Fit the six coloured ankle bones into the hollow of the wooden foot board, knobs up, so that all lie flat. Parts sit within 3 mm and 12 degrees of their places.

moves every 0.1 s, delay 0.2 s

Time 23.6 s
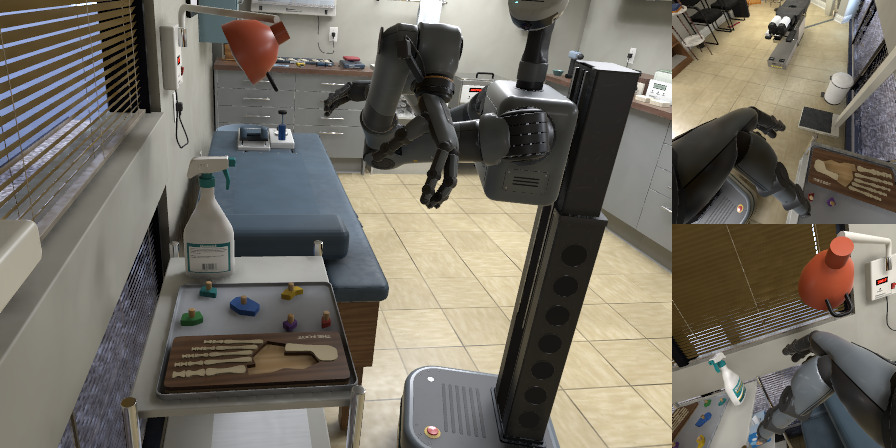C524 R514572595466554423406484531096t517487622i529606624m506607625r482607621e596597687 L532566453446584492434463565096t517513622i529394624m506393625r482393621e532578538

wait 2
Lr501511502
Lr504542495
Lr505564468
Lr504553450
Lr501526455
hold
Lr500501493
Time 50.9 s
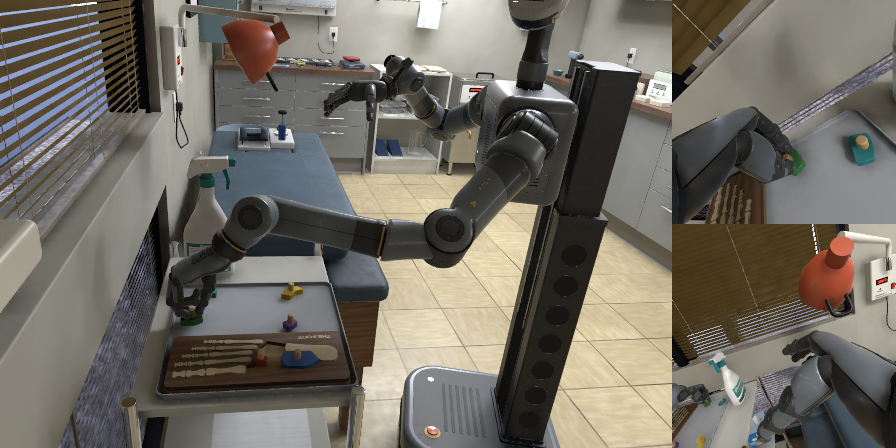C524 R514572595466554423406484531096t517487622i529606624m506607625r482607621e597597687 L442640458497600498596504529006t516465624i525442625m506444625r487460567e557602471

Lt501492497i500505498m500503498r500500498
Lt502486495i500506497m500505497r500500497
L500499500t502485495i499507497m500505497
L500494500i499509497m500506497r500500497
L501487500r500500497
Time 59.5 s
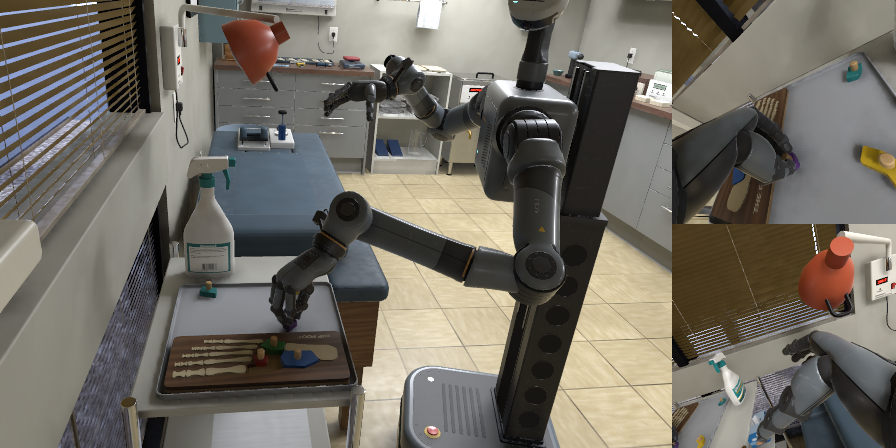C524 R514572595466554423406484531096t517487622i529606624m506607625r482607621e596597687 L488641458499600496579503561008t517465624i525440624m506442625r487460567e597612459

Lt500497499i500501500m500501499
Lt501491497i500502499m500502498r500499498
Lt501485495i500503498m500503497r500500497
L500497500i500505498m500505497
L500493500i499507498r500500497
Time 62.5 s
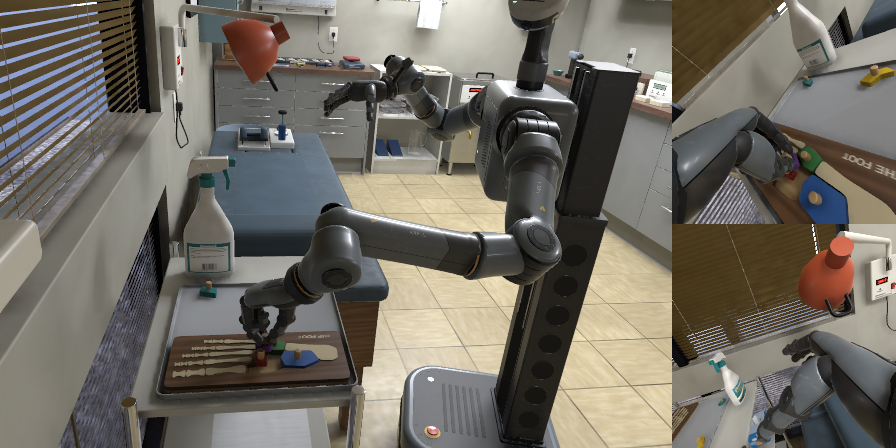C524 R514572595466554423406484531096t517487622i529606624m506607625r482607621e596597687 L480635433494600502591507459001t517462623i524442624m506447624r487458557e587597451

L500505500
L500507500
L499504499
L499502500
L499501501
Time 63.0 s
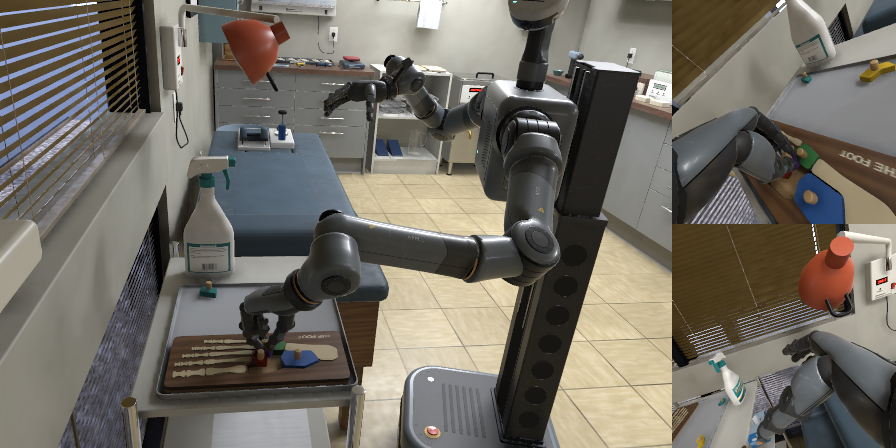C524 R514572595466554423406484531096t517487622i529606624m506607625r482607621e596597687 L480639433494600502591506460001t517462623i524442624m506447624r487458557e587598451

L500502500
L500503500
L500503500
L500502500
hold
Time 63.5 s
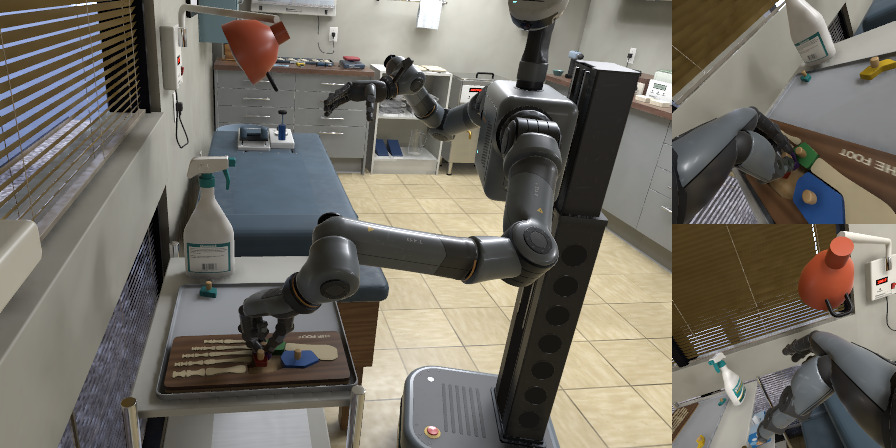C524 R514572595466554423406484531096t517487622i529606624m506607625r482607621e596597687 L480640433494600502591507460001t517462623i524442624m506447624r487458557e586598452

hold
hold
Lt501495499i500504499m500502500
Lt500499500i500500501m500500501
Lt500501500i500499500m500499500
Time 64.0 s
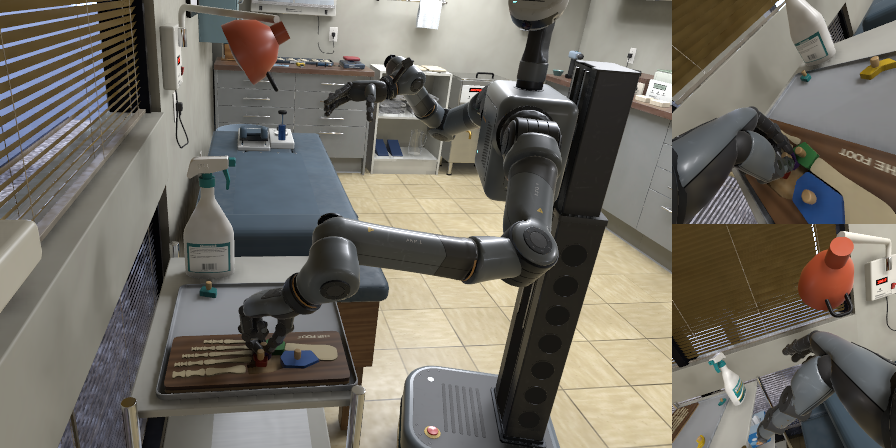C524 R514572595466554423406484531096t517487622i529606624m506607625r482607621e596597687 L480640433494600502591507460001t517462623i524442624m506447624r487458557e586598452

Lt500501500i500498500m500498500
Lt500502499i500498499m500497499
Lt500503500i500497500m500496500
Lm500496500
Li500498500
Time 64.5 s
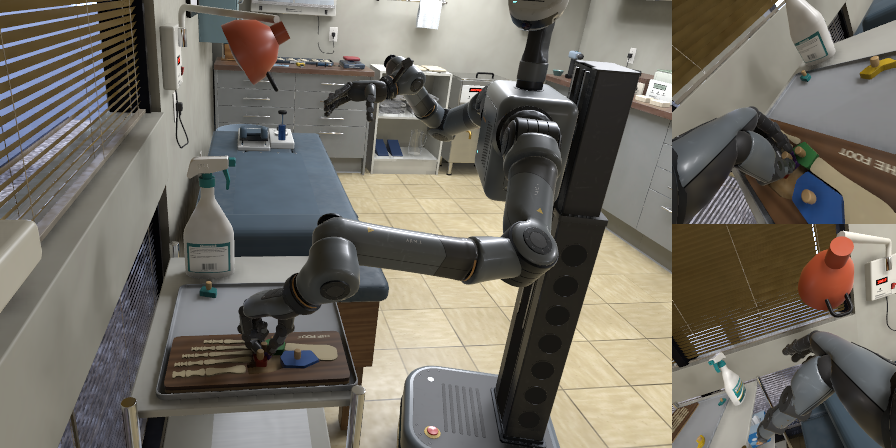C524 R514572595466554423406484531096t517487622i529606624m506607625r482607621e596597687 L480640433494600502591507460006t517464623i525439625m506445624r487458557e586598452

L500497500i500500499
L500494500
L500488502500499500500i500502500m500497500r500501503
L501483506500497500500t500501500i500501501r500501505
L503483514500493500500m500497501r500501508
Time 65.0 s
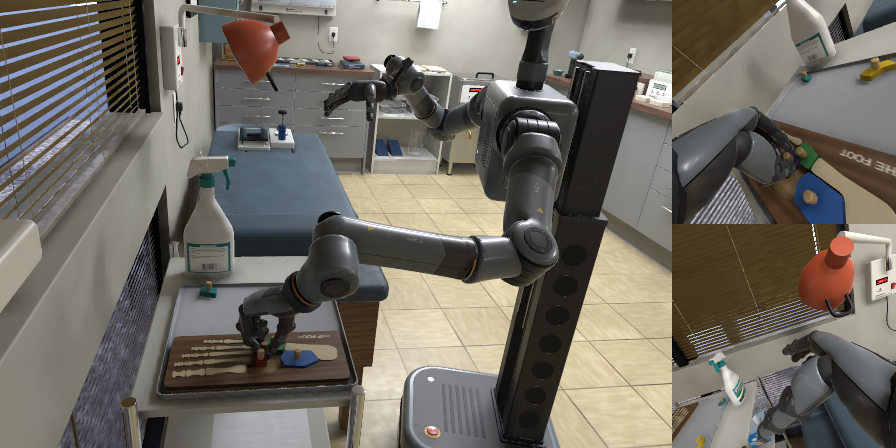C524 R514572595466554423406484531096t517487622i529606624m506607625r482607621e596597687 L480638433494600502592506460010t517466623i525438624m506442624r487458557e586598452

L505488525500488499500
L506494536500484499500t500501500r500500505
L507498546500480499500
L509500551500477498500
L509500553501476499500
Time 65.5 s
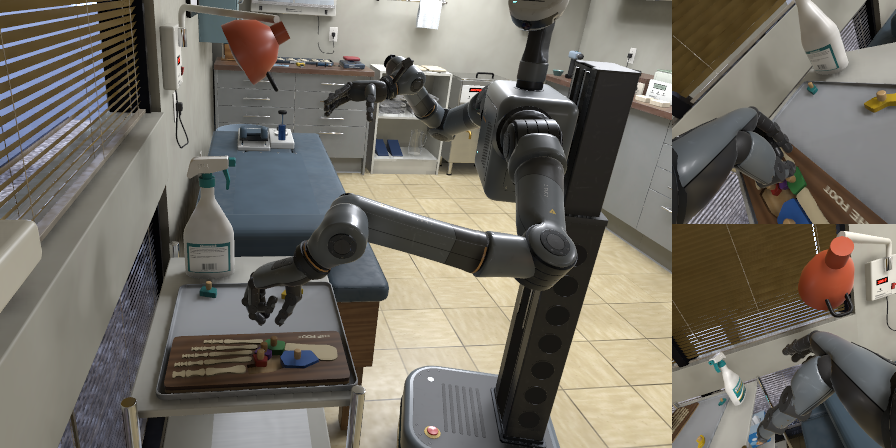C524 R514572595466554423406484531096t517487622i529606624m506607625r482607621e596597687 L481632446495600500598505480013t517467623i525439625m506438625r487460566e594599450

L508500553501476499500i500499500
L507499553501476498500
L506501549501477499500
L506505543501480499500
L505508533500485499500
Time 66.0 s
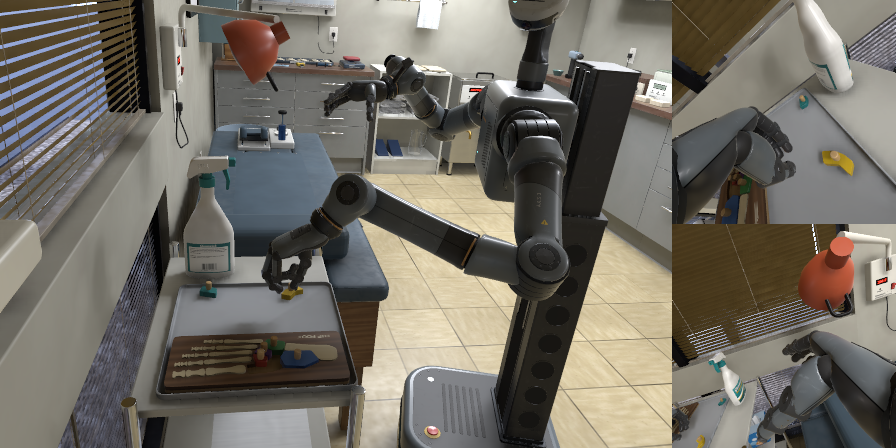C524 R514571595466554423406484531096t517487622i529606624m506607625r482607621e596597687 L485632474497600498597504526013t517468623i525438625m506438625r487459566e595607455

L503507521500490499500
L501506511501494499500
hold
L500501500500500500500
hold
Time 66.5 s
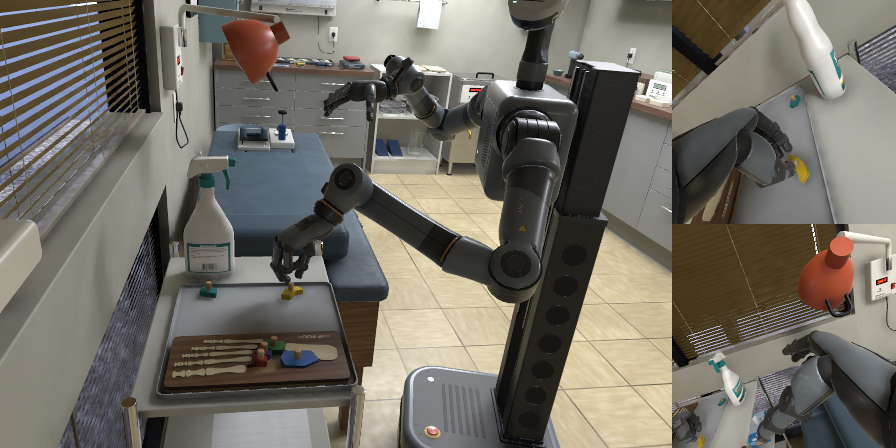C524 R514572595466554423406484531096t517487622i529606624m506607625r482607621e596597687 L486636487498600497589503546013t517468623i525438625m506438625r487459566e588613462

hold
L500501500t500505500i500496500m500496500
L500504500
L501507500
L501508500
L500508500499500500500
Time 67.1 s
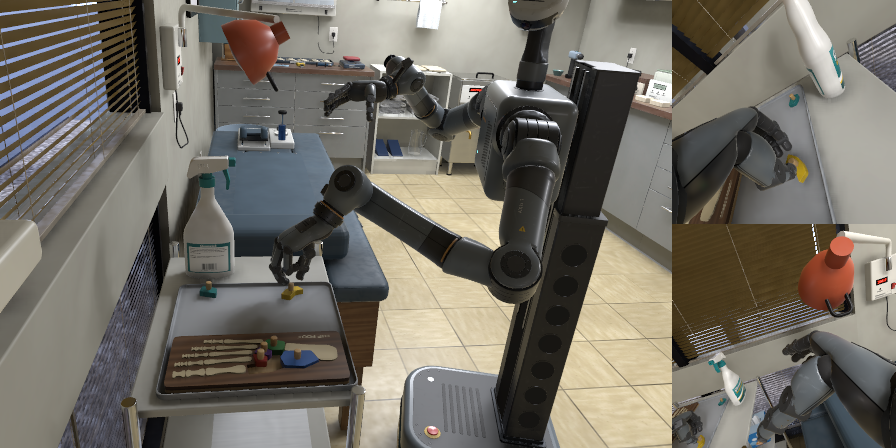C524 R514572595466554423406484531096t517487622i529606624m506607625r482607621e596597687 L486637487498600497589503546021t517472623i525435625m506435625r487459566e588613462

L500508500
L500505500
L500503500
hold
hold
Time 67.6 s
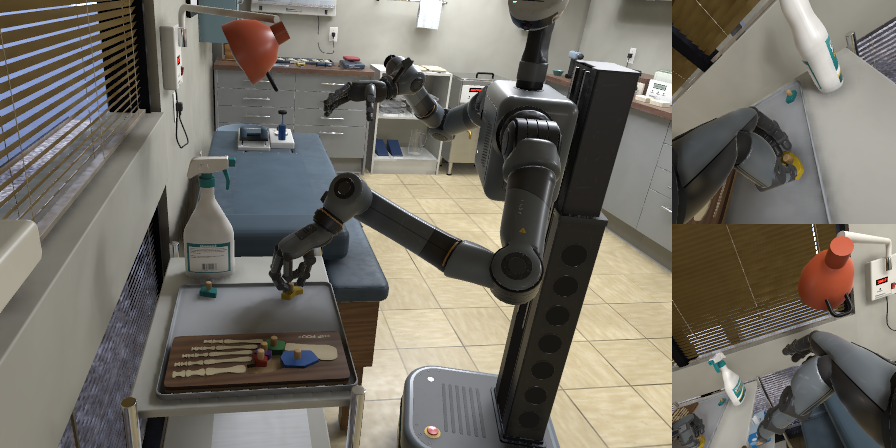C524 R514572595466554423406484531096t517487622i529606624m506607625r482607621e596597687 L486641487498600496589503546022t517472623i525434625m506434625r487459566e589614462

hold
Lt500496501i499506500m500506500
hold
Lt500495500i499506500m500506500
Lt500494500i499506500m500506500
Lt500494500i499506500m500506500
Lt500495500i499506500m500506500
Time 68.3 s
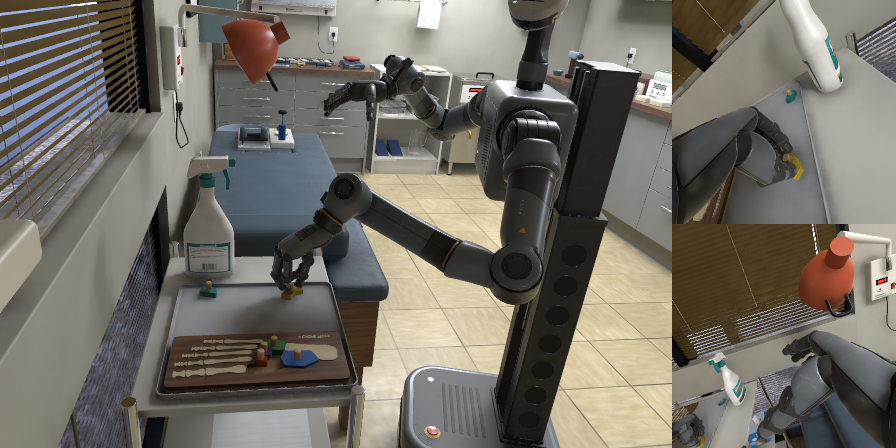C524 R514572595466554423406484531096t517487622i529606624m506607625r482607621e596597687 L486641487498600496589504546014t517470624i525439625m506439625r487459566e589614462

Lt500498499i500503499
Lt501494498i500504498m500502498
Lt501490496i500505497m500503497r500500497
Lt502486496i500506498m500504497
L500498500r500500497
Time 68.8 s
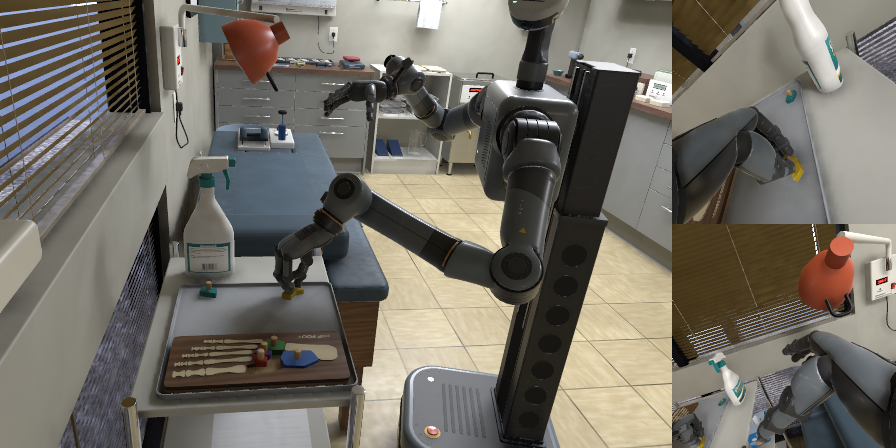C524 R514572595466554423406484531096t517487622i529606624m506607625r482607621e596597687 L486641487498600496589504546004t516466624i524444625m506446625r487459566e589614462

L500494500t501489497r500500497
L500487499i499507497r500500497
L500480497500499500500t501492498i500506498m500503499e494493495
L500477491500497500500r500500497
L499479482500493500500t501492497
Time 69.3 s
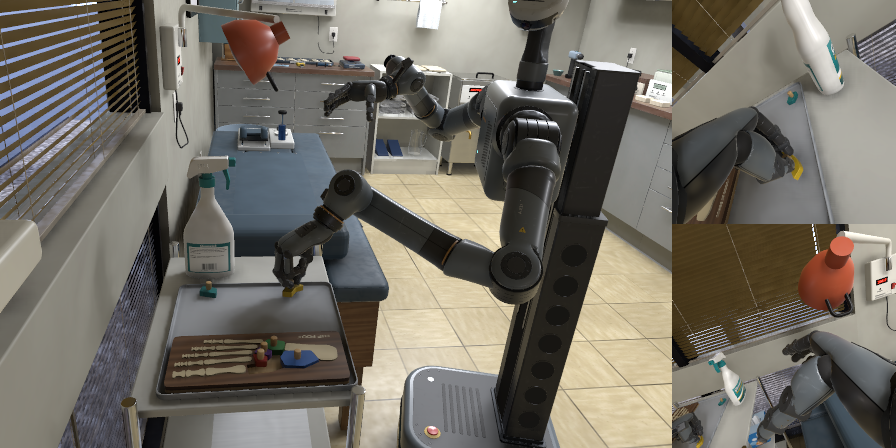C524 R514572595466554423406484531096t517487622i529606624m506607625r482607621e596597687 L486638487498600496589504546002t517463623i524444625m506445624r487459562e589614462

L498485471500488500500m500504498r500499497
L497493460500484500500
L496498453499481501500
L496500449499480501500r500499499
L496501449499479501500t501490497e497495497
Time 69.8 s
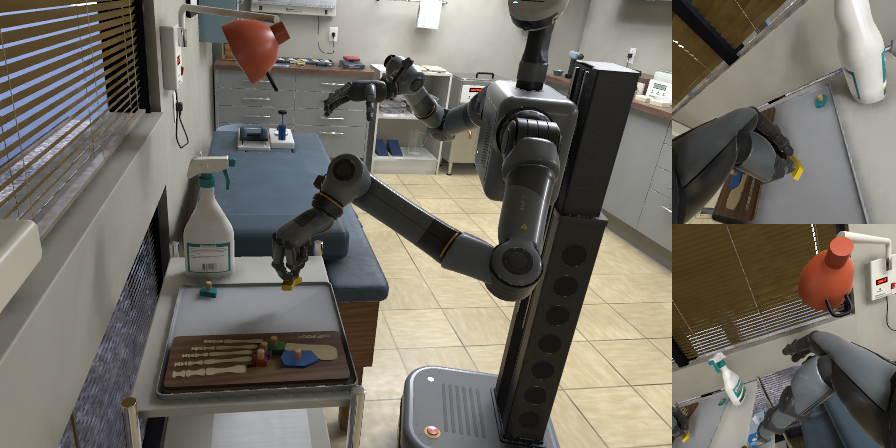C524 R514571595466554423406484531096t517487622i529606624m506607625r482607621e596597687 L486629475498600496580504560002t517463623i524444625m506445624r487459558e587611460

L496501449499479500500t501489497i499507498m500504498r500499499
L495501449499479500500t501488496i499507497m500505498
L495501450499480501500
L496502455498482501500
L497504464498485500500
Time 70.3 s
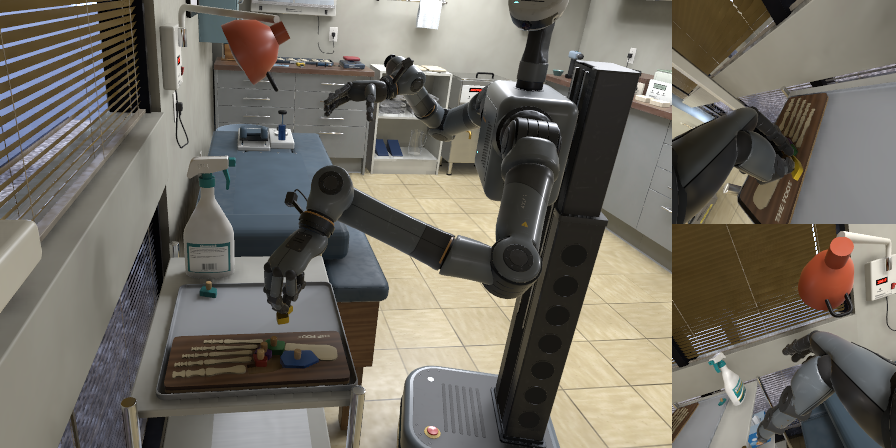C524 R514571595466554423406484531096t517487622i529606624m506607625r482607621e596597687 L485629450499600494554505584002t517463623i524444625m506446624r486457557e584609459

L498508475499489500500
L499513486499494500500e499499500
L500515494t501490497m500504498
L500510499t501492498i500506498m500503498
L500506500500500501500
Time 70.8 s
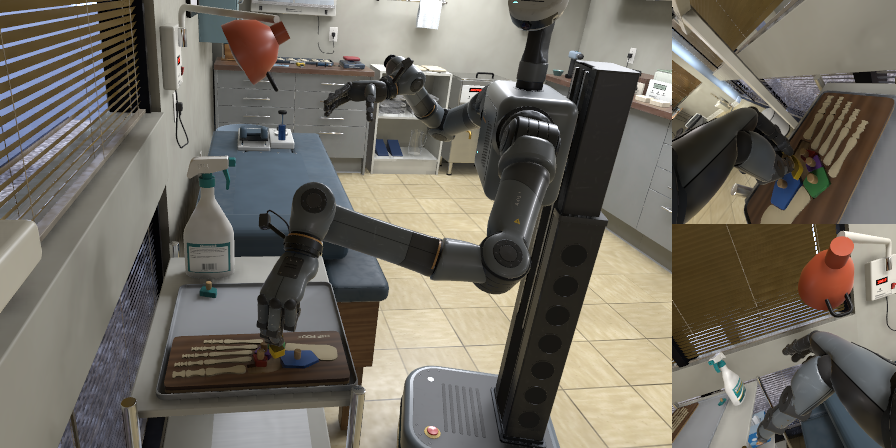C524 R514572595466554423406484531096t517487622i529606624m506607625r482607621e596597687 L484632429500600492528507596002t516463623i524444625m506446624r486457556e580608460

hold
Lm500503499
hold
hold
L500500500501501500500
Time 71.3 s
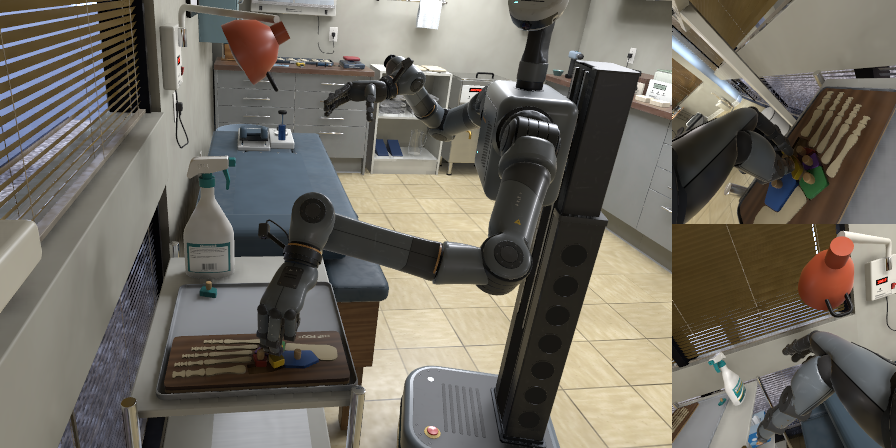C524 R514572595466554423406484531096t517487622i529606624m506607625r482607621e596597687 L484635429499600492527508596002t516463623i524444625m506445624r486457556e581608460

L500501498502502500500
L500501498502502500500
L500501499502501500500
hold
L500501500
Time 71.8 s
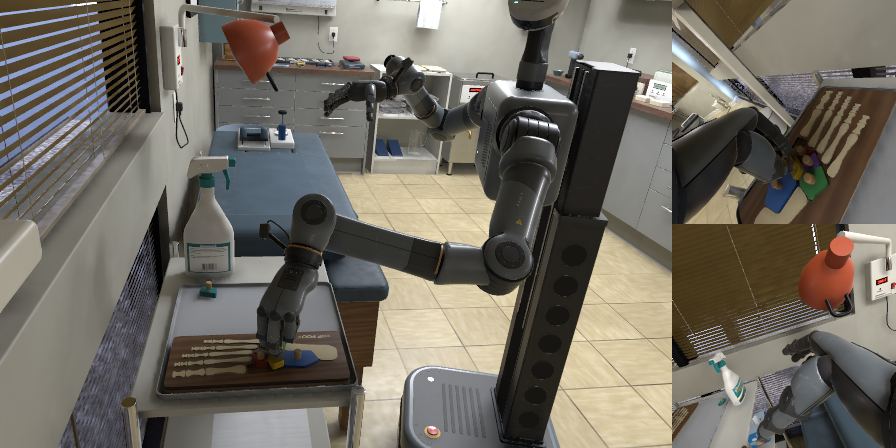C524 R514572595466554423406484531096t517487622i529606624m506607625r482607621e596597687 L484636428499600494529506595002t516463623i524444625m506445624r486457556e581608460

L499501501500502500500
L499501502500503499500
hold
L500500501500501500500
L500502501
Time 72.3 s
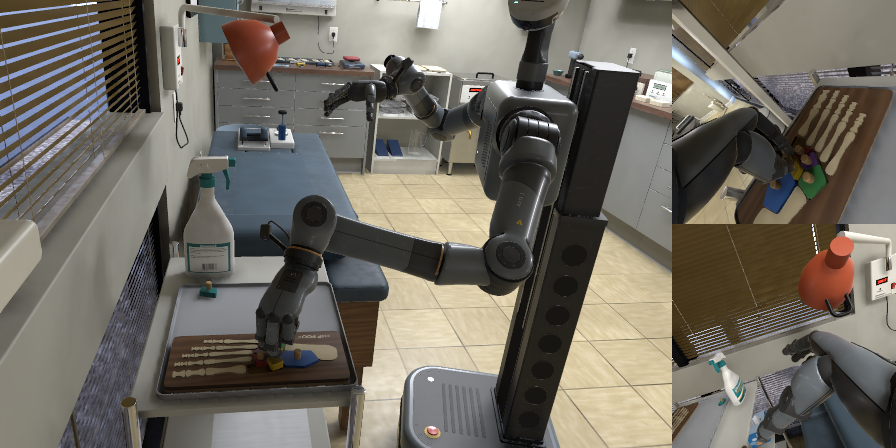C524 R514572595466554423406484531096t517487622i529606624m506607625r482607621e596597687 L484637429500600495532505595002t516463623i524444625m506445624r486457556e581608460

L500503500
L501503500500498500500
L501503500500497500500
L501502500
L500501500
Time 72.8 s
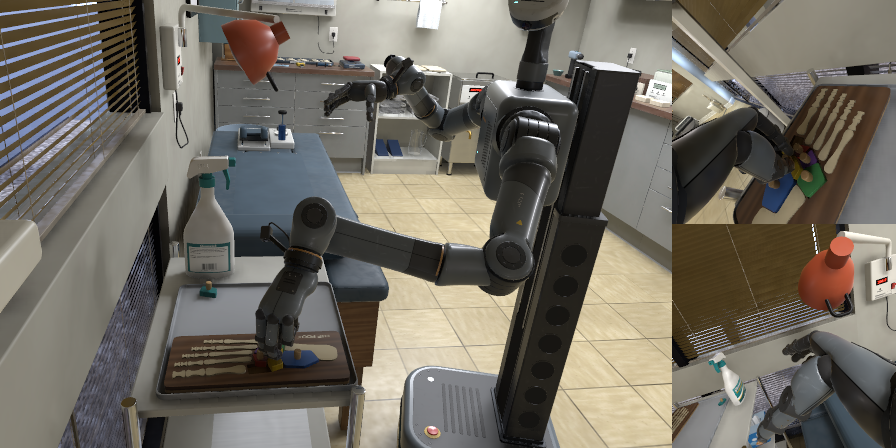C524 R514572595466554423406484531096t517487622i529606624m506607625r482607621e596597687 L484638429500600495532504595002t516463623i524444625m506445624r486457556e581609460

L500502500
L500503500
hold
hold
Lt501495499i500503499m500502499
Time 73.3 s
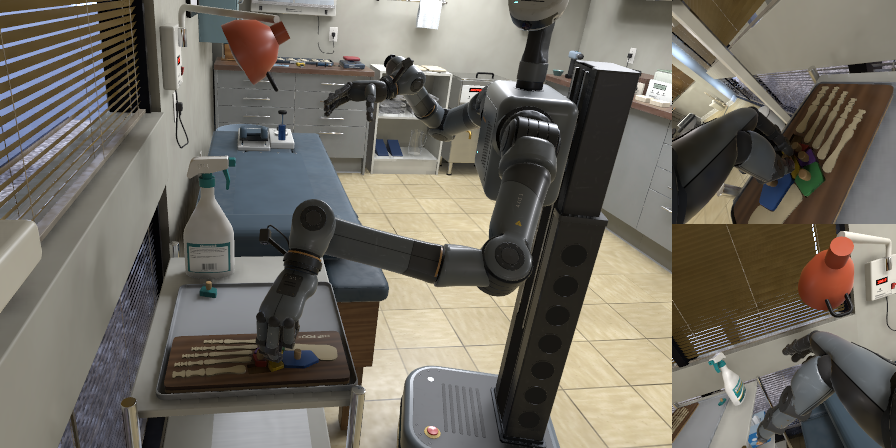C524 R514572595466554423406484531096t517487622i529606624m506607625r482607621e596597687 L484639429500600495530505595002t516463624i524444625m506445624r486457556e581609460

Lt500501500i500501500m500501500
Li500499500m500499500
Lt500502500i500498500m500498500
Lt500502500i500497500m500497500
Lt500503500i500497500m500496500
Lt500504500i500496500m500495500
Lt500504500i500498500m500497500
Lt500504500m500499500
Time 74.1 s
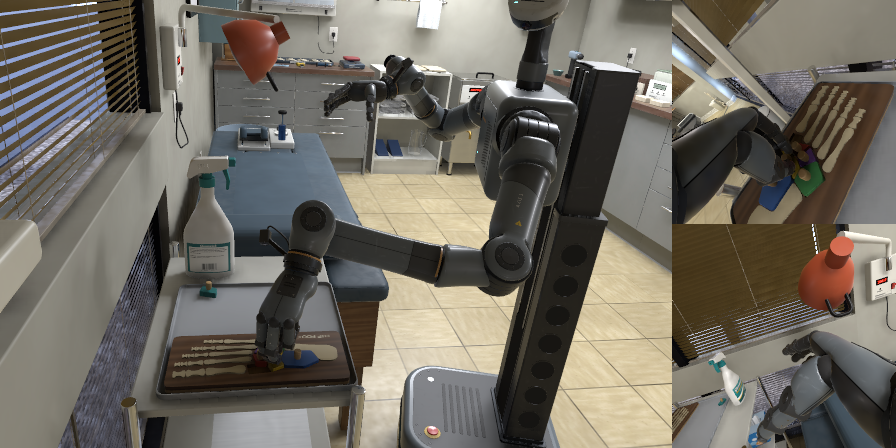C524 R514572595466554423406484531096t517487622i529606624m506607625r482607621e596597687 L484639429500600495530505595009t516466624i525441625m506442624r486457556e581609460

hold
L500498500
L500494500
L499488502500501500500t500499500i500499500m500499500r500501502
L497484505500504500500t500498500r500502506
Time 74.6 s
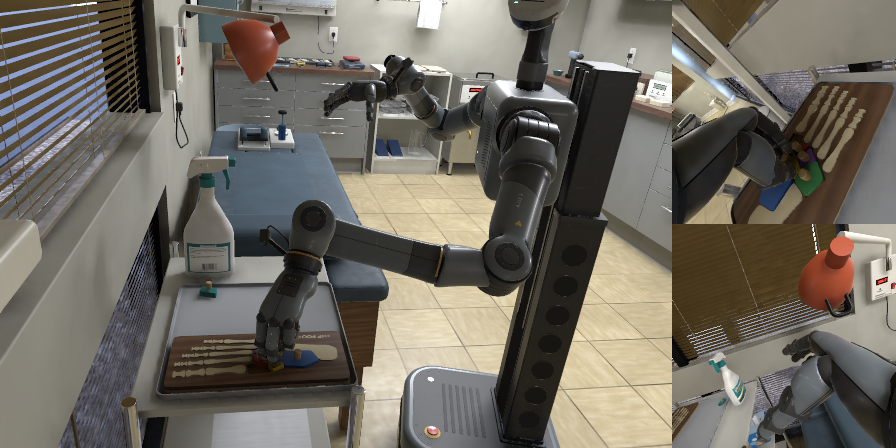C524 R514572595466554423406484531096t517487622i529606624m506607625r482607621e596597687 L484639429500600495530504595015t516470623i525439625m506440624r486457556e581609460

L492485512500510500500r500503507
L486491522500518500500r500502506
L481496531500525500500t500499500r500500505e500496497
L476498538500531501500e498495497
L472498542500534501500
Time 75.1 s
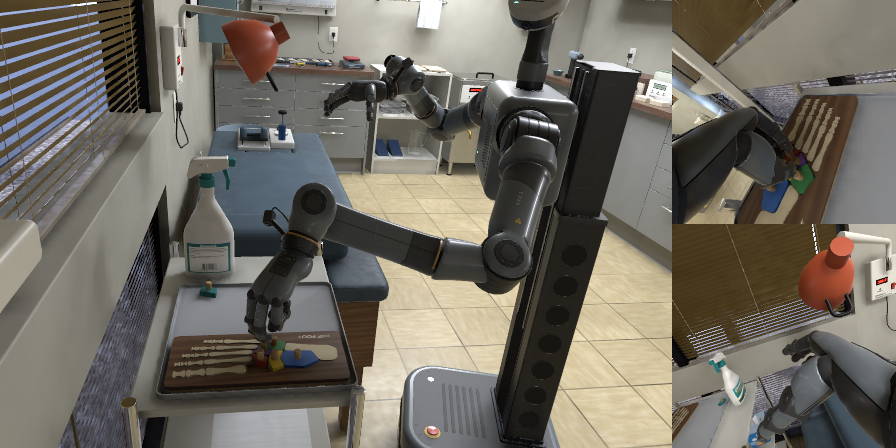C524 R514572595466554423406484531096t517487622i529606624m506607625r482607621e596597687 L479632436499600496549504587014t516469623i525438625m506439624r487460564e580608460

L471499545500536501500r500500501
L471499545501536501500
L471499544501536500500
L471498544500536500500
L471498545500536501500
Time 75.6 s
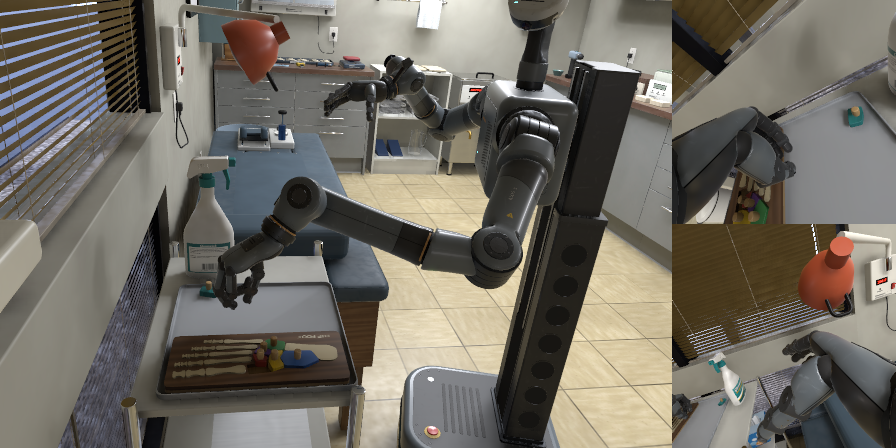C524 R514572595466554423406484531096t517487622i529606624m506607625r482607621e596597687 L464632456498600498589503546013t516468623i525438625m506439624r487460567e576605460

L472501542500533501500
L475505537500529501500
L481507529501523501500
L488507519501515501500
L494505510500508500500
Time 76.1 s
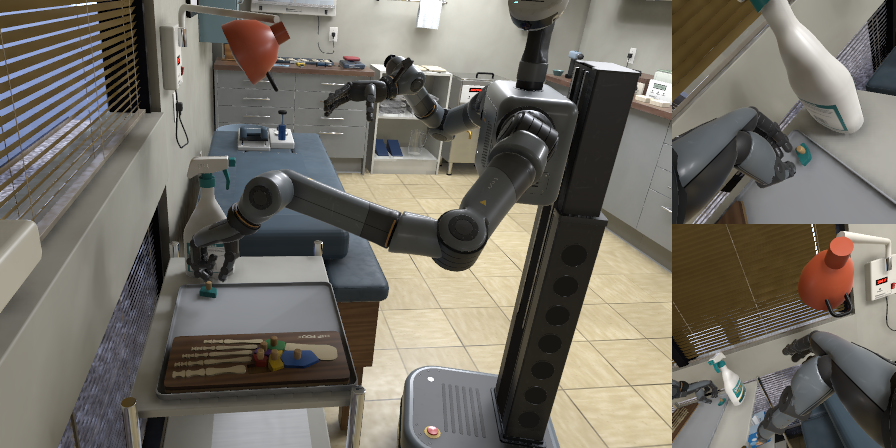C524 R514572595466554423406484531096t517487622i529606624m506607625r482607621e596597687 L449633478498600499599502484013t516468623i525438625m506439624r487460567e561600466

L497502504500503500500
hold
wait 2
L501502499500500501500t500504500i500496500m500495500
L500505499
L500507499
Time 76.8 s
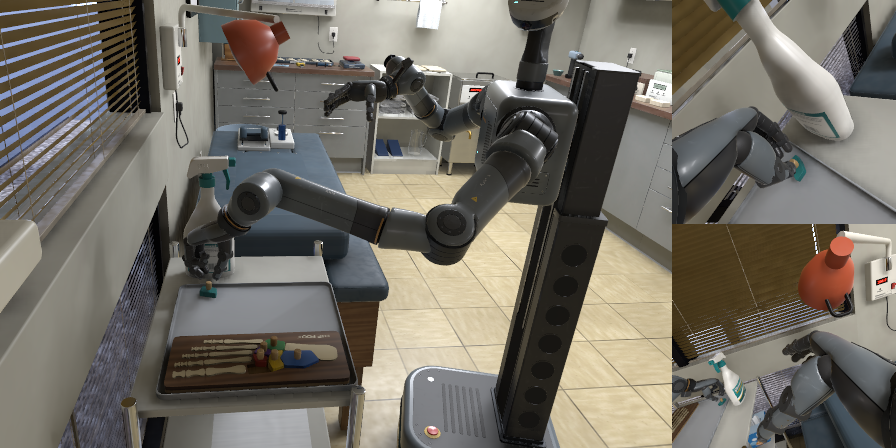C524 R514572595466554423406484531096t517487622i529606624m506607625r482607621e596597687 L445635483498600500595502470013t516468623i525438625m506439624r487460567e557599469

L500509500
L500510500
L500508500
L500505500
L500503500
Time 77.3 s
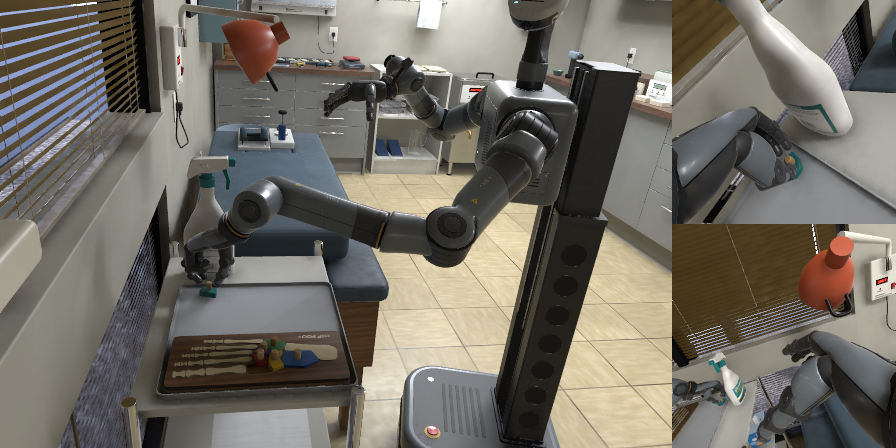C524 R514572595466554423406484531096t517487622i529606624m506607625r482607621e596597687 L445639483497600500595503470021t516472623i525434625m506434624r487460567e557601470

hold
hold
hold
Lt500495500i499506500m500505500
hold
Li499506500m500505500
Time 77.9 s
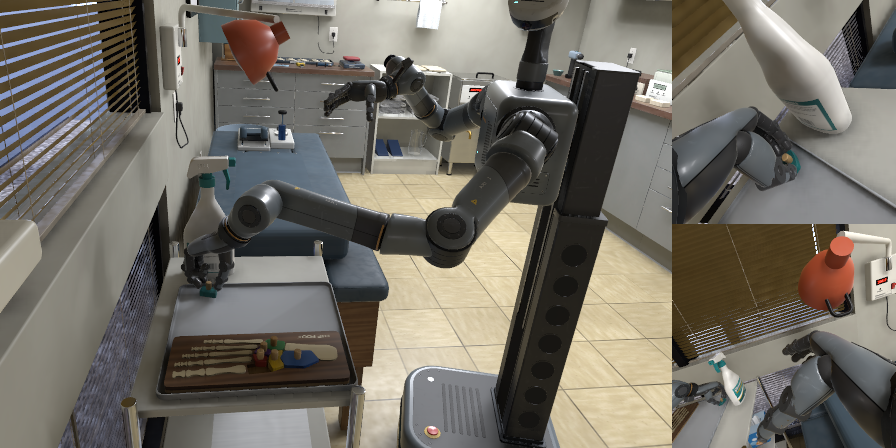C524 R514572595466554423406484531096t517487622i529606624m506607625r482607621e596597687 L445641483497600500595503470022t516472623i525434625m506434624r487460567e557601470

Lt500496500i499507499m500505500
Lt500496500i499506500m500505500
Lt500496500i499506500m500505500
Lt500496500i500505500m500505500
Lt501499499i500502499m500501499
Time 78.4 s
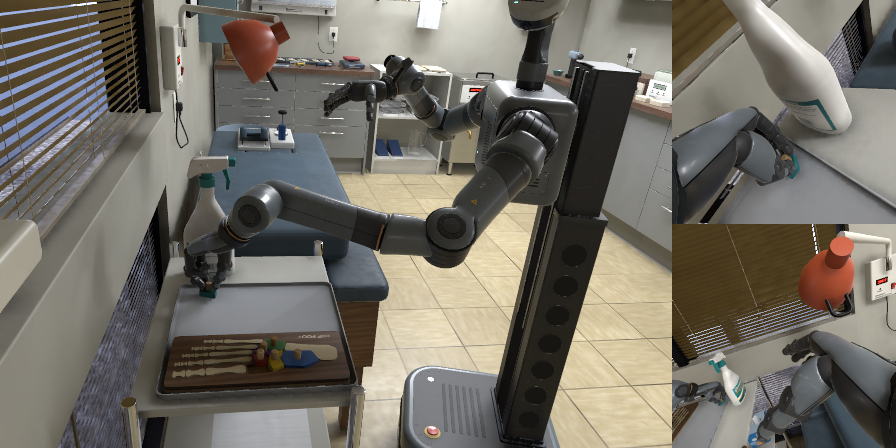C524 R514572595466554423406484531096t517487622i529606624m506607625r482607621e596597687 L445641483497600500595503470007t516466624i524444625m506441625r487460567e557601470

Lt501494498i500503498m500502498r500500499
Lt502488496i500505497m500504497r500500497
Lt502486496i500506498m500505498
Lr500500497
L501497500t501489496m500506498r500500497
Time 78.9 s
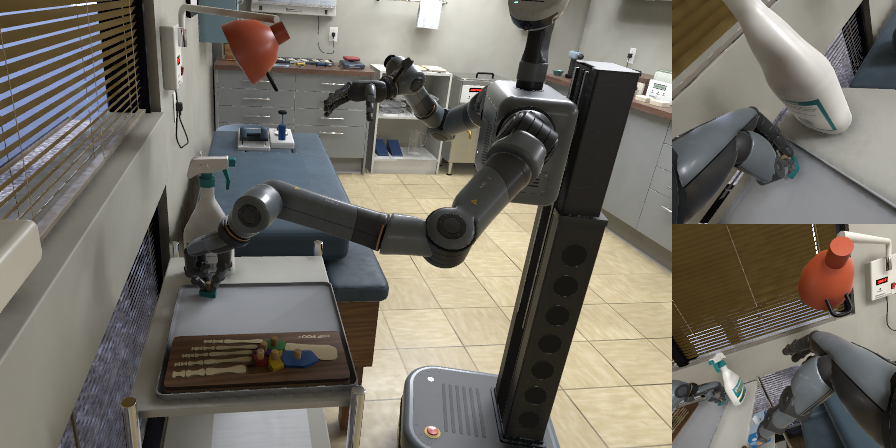C524 R514572595466554423406484531096t517487622i529606624m506607625r482607621e596597687 L445641483497600500595503470002t517464623i524447624m506443624r487460565e557601470

L501493500i499507497r500500497
L501486499r500500497
L501478497
L505475490500498500500i500505498m500506497r500499497
L511479480500496501500
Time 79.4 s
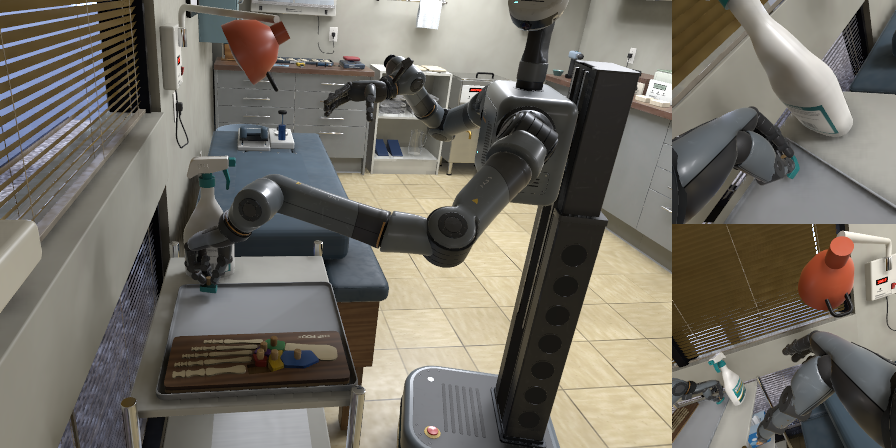C524 R514572595466554423406484531096t517487622i529606624m506607625r482607621e596597687 L445638483497600500595503469001t517463623i524447624m506444624r487460561e557600469

L517487469500495500500
L521494459500493500500r500499498
L524498453500492500500
L525500451501492500500
L525500451500491501500
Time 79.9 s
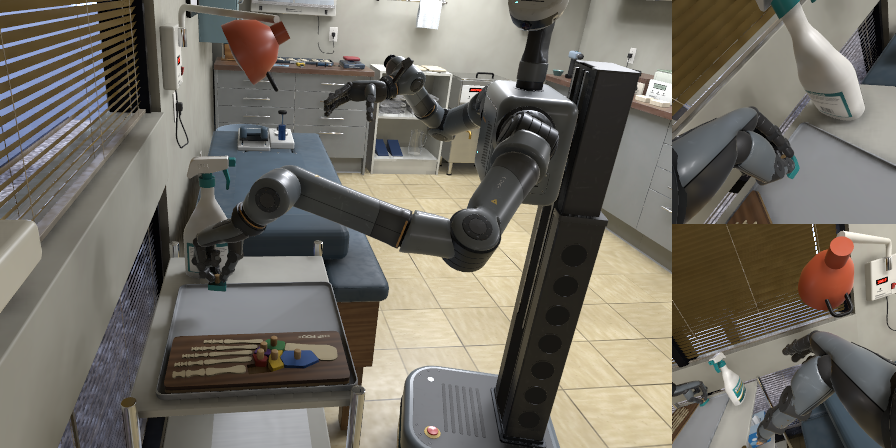C524 R514572595466554423406484531096t517487622i529606624m506607625r482607621e596597687 L454629468496600499598504479001t516463623i524448624m506444624r487458557e565598461

L526501451500491501500
L526501451500491500500
L526501451500492500500
L524501454500492500500
L521503459500492500500
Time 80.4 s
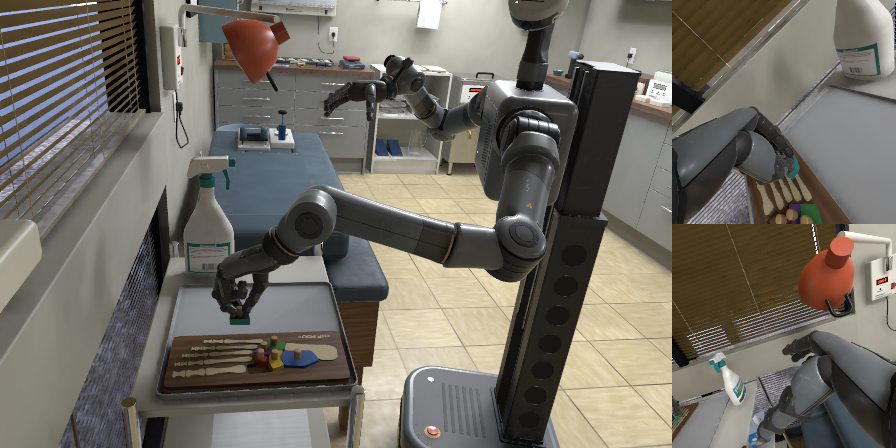C524 R514571595466554423406484531096t517487622i529606624m506607625r482607621e596597687 L469629442495600499600505495001t516463623i524448624m506444624r487458557e581597452

L517505468500494500500
L511507479499496500500
L506506489
hold
hold
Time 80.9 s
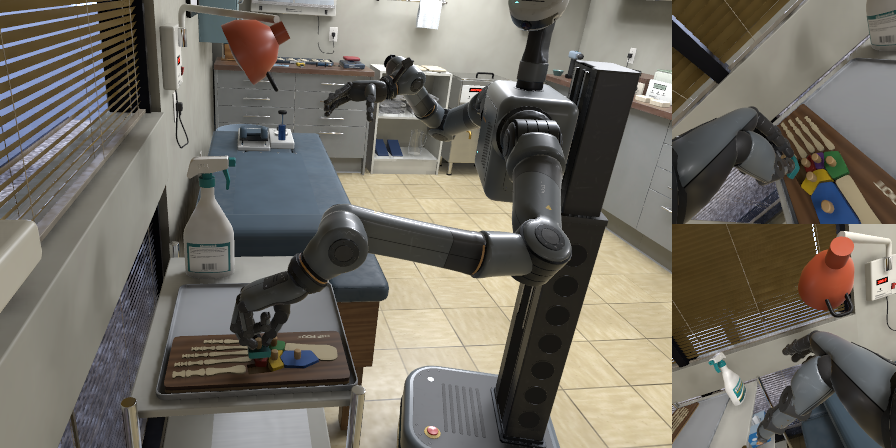C524 R514571595466554423406484531096t517487622i529606624m506607625r482607621e596597687 L478631425494600498600506506001t516463623i524448624m506444624r487458557e590596450

hold
hold
L500502500500499499500
L499504501500498499500i500504499r500499500e499498499
L499506501500498499500
L500507501
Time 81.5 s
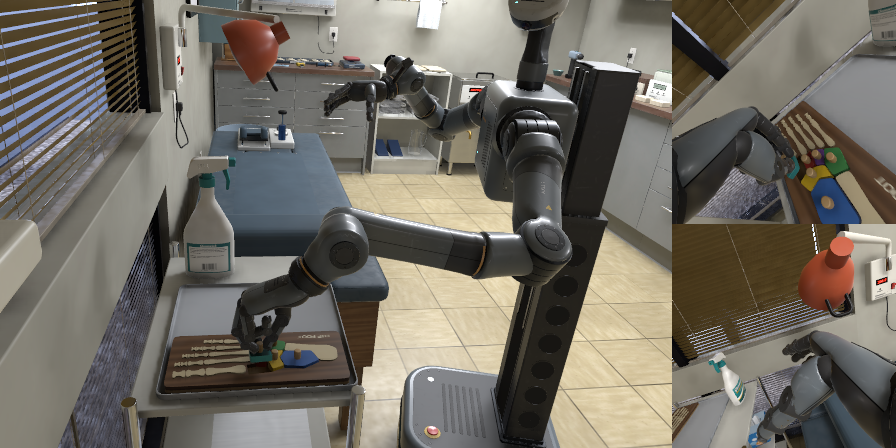C524 R514572595466554423406484531096t517487622i529606624m506607625r482607621e596597687 L479632424495600498600505507001t516463623i524448624m506444624r487458557e591596450

L500507501501499500500
L500507500
L500506500
L500506500
L500505500
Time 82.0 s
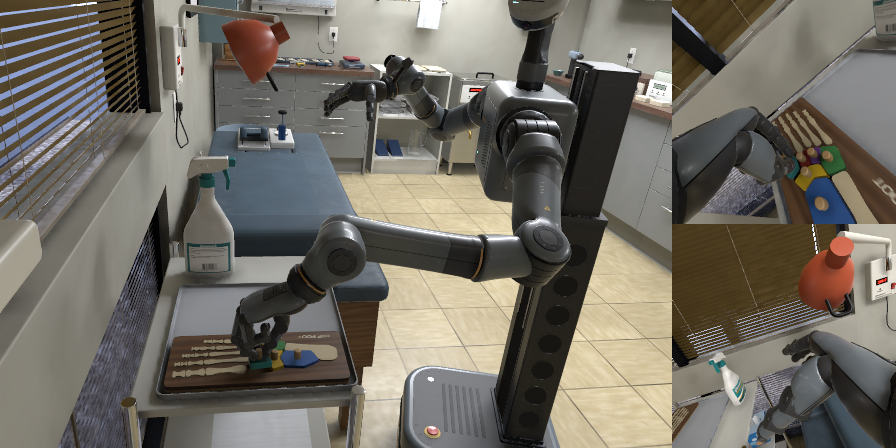C524 R514572595466554423406484531096t517487622i529606624m506607625r482607621e596597687 L478635425496600499600504509001t517463623i524447625m506444624r486457557e591597450

L500504500
L500504501
L500503500499501500500
L500503500
L500503500
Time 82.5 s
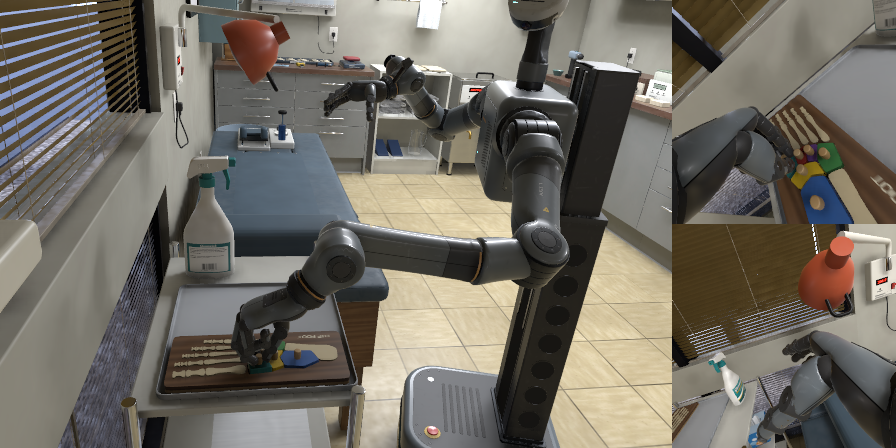C524 R514572595466554423406484531096t517487622i529606624m506607625r482607621e596597687 L478638425496600499600504509001t517463623i524447625m506444624r486457557e590598450

L500503500
L500501500
hold
hold
Lt500494498i500502499m500503498
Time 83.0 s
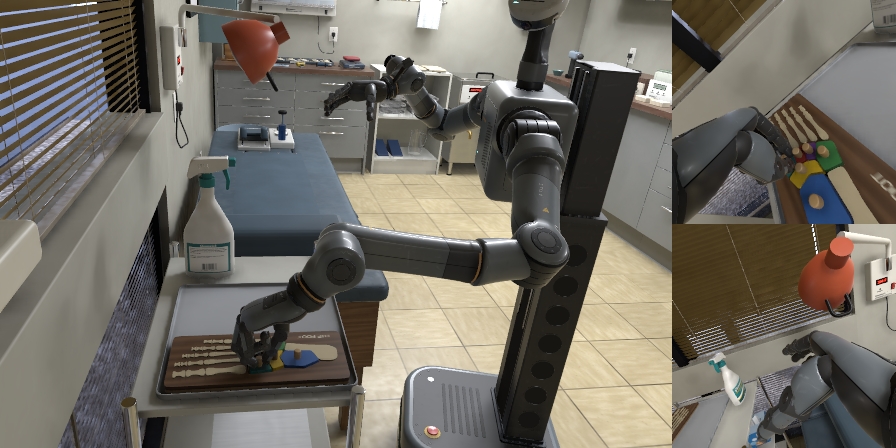C524 R514571595466554423406484531096t517487622i529606624m506607625r482607621e596597687 L478639425496600498600504508001t517463623i524447624m506444624r486457557e590598451

Lt500499500i500499500m500501500
Lt500501500m500499500
Lt500502500i500498500m500498500
Lt500502500i500498500m500498500
Lt500503500i500497500m500497500
Lt500503500i500496500m500497500
Lt500503500i500498500m500498500
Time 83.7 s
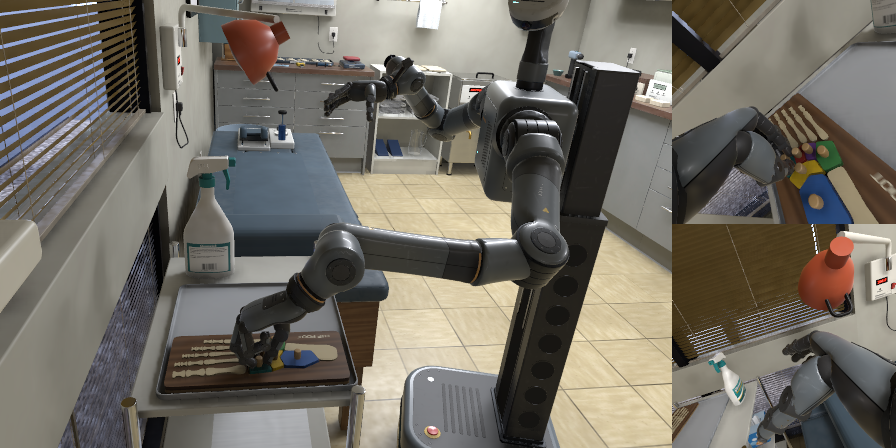C524 R514572595466554423406484531096t517487622i529606624m506607625r482607621e596597687 L478640425496600498600504508005t516465623i524446624m506442624r486457557e590598451

Lt500503500
hold
L500498500t500503500
L500495500
L500490500t500501500i500498500r500501502
L501487500t500498501i500496500r500501505
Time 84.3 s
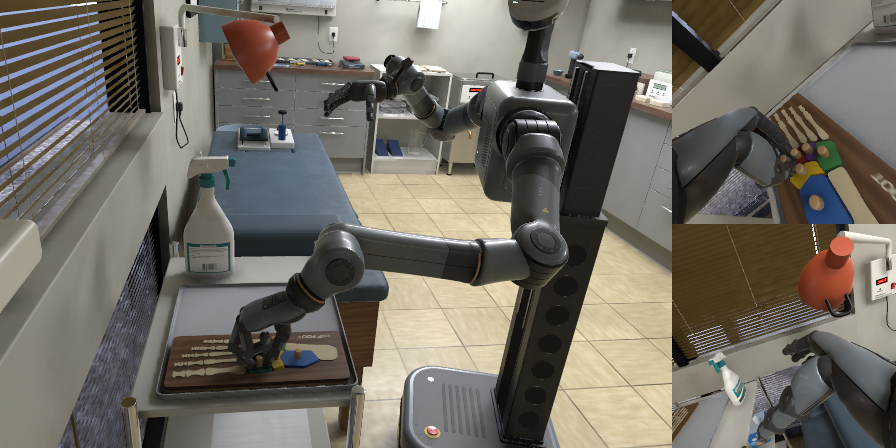C524 R514572595466554423406484531096t517487622i529606624m506607625r482607621e596597687 L478640425496600498600504508011t516468623i524442624m506439624r486457557e590598451

L501489500r500503507
L500495500r500502507
Lr500501505
Lr500500503
Lt500501500
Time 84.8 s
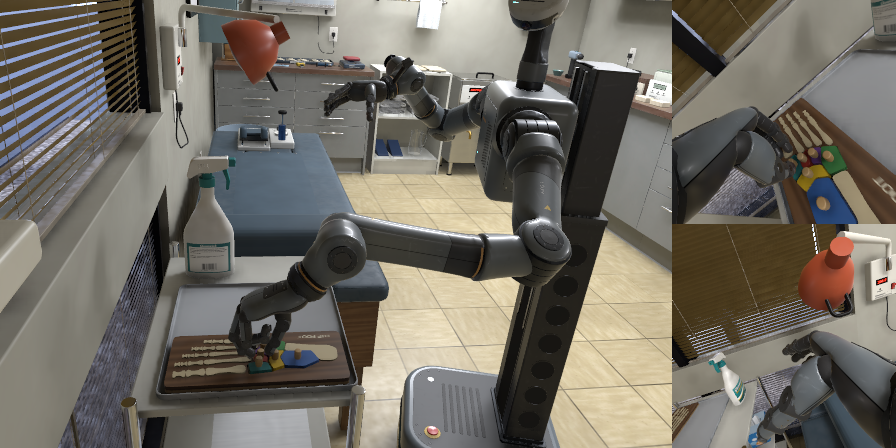C524 R514571595466554423406484531096t517487622i529606624m506607625r482607621e596597687 L478635425496600498600504508013t516468624i525439624m506439624r487459562e590597450

L501498500t500506500i500495500m500495500r500500501
L501494500t500511500i501489500m500489500
L503487501t500516500i501484500m500484500
L506480502m500487500
L513472504
